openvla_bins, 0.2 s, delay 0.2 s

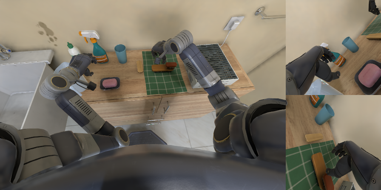R 99 -219 649, 18 26 95, -65 -69 31, 56, tips 15 12 124, 21 82 126, 4 83 126, -12 83 122, -27 85 109. L -261 -143 561, -5 -5 100, -23 97 3, 43, tips 15 -18 124, 21 -76 125, 4 -76 125, -12 -77 122, -27 -79 109. Base. Head -5 64. Camera 1395, 0 -44 -90

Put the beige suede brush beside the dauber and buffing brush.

109 126 129 117 107 90 149 128 128 128 128 128 128 128 128 128 128 128 128 128 128 128 128 128 128 128 128 128 116 128 128 128 128 128 128 128 128 128 128 128 128 128 128 128 128 128 128 128 128
